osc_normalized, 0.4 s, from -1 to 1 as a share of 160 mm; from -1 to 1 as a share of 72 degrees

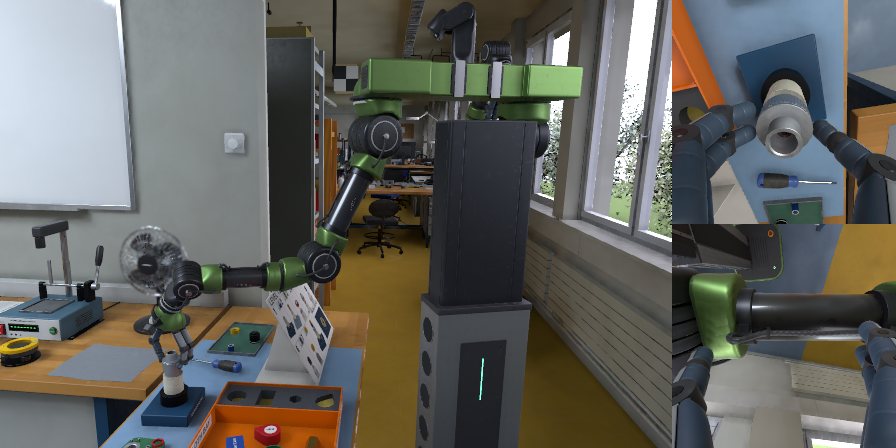R 236 -244 1625, 0 0 -100, 100 0 0, 126, tips 0 -75 145, 12 74 147, -12 74 147. L 18 775 990, 0 -2 -100, 54 84 -2, 50, tips 0 34 145, 12 -33 146, -12 -33 146. Base. Camera -1138 555 1558, 97 -18 -18, -18 -98 1

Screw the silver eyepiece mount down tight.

[0.000, 0.000, 0.000, 0.000, 0.000, 0.000, -1.00, 0.000, 0.000, 0.000, 0.000, 0.000, 0.000, 0.000, 0.000, 0.000, -0.003, -0.001, 0.004, 0.006, 0.002, 0.023, 0.55, 0.000, -0.056, -0.002, 0.000, 0.050, -0.002, 0.000, 0.045, -0.001, 0.000, 0.000, 0.000]
